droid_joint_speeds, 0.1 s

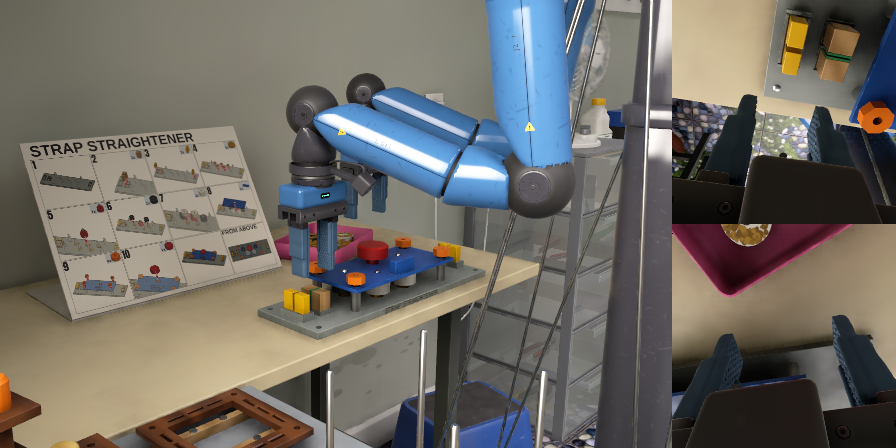R joints -18 1 111 0 -113 35, 412 -104 100, -1 1 -100, -28 -96 0, 72. L joints 9 -16 127 0 -111 -26, 324 253 94, 0 0 -100, -29 -96 0, 42. Torso joints 686. Base. Camera -185 1143 404, 46 -86 -24, -88 -47 0

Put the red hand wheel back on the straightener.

[0.02, 0.01, -0.01, 0.00, 0.00, -0.02, 0.23, -0.01, 0.00, 0.00, 0.00, 0.00, 0.01, 0.56, 0.000, 0.000, 0.000, 0.00]
